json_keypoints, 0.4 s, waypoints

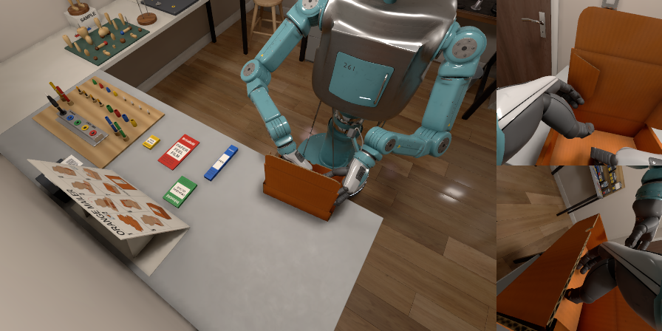R 556 -22 19, 41 7 -91, -8 100 5, 45, tips 14 17 125, 21 77 125, 4 77 125. L 583 73 119, 39 -66 -64, -86 -51 0, 44, tips 15 -17 124, 22 -74 125, 4 -77 125. Base. Camera 1017 117 853, -44 -33 -83, -54 84 -5
{"right": {"points": [506.4, -30.8, 127.7, 558.3, -54.6, 17.2, 553.2, 10.4, 20.1], "thumb": [13.6, 16.7, 124.7], "index": [20.8, 77.1, 125.2], "middle": [3.9, 76.8, 125.4]}, "left": {"points": [536.6, 152.3, 195.4, 555.8, 56.5, 118.9, 610.7, 88.8, 118.6], "thumb": [14.8, -16.9, 124.1], "index": [21.5, -74.2, 125.4], "middle": [3.6, -77.1, 125.0]}, "base": [0.0, 0.0, 0.000]}

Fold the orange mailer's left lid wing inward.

{"right": {"points": [507.1, -32.0, 118.8, 557.6, -53.8, 7.5, 552.6, 9.4, 10.9], "thumb": [20.5, 18.6, 124.6], "index": [21.3, 76.9, 125.5], "middle": [3.9, 77.3, 125.6]}, "left": {"points": [520.6, 174.3, 200.5, 517.1, 77.9, 121.9, 579.1, 97.7, 121.9], "thumb": [14.7, -16.8, 124.0], "index": [21.9, -78.2, 125.4], "middle": [4.6, -77.1, 125.0]}, "base": [0.1, 0.1, 0.000]}
